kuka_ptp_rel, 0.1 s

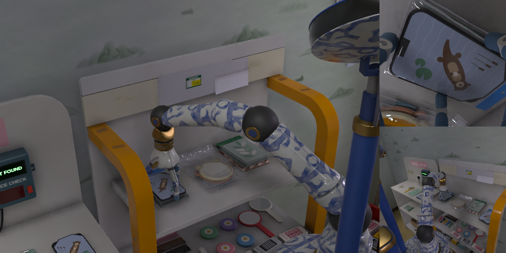R joints -37 43 -14 66 10 72 24, 560 279 35, 1 -1 -100, 100 0 1, 109, tips 0 -65 148, 55 29 147, -54 28 146. Torso joints 538. Base. Camera -607 900 950, 75 -46 -47, -53 -85 -2

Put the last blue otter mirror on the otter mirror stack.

PTP_REL {A1 0.05, A2 -0.22, A3 -0.01, A4 -0.65, A5 -0.08, A6 0.86, A7 0.07}
GRIP(94.1)
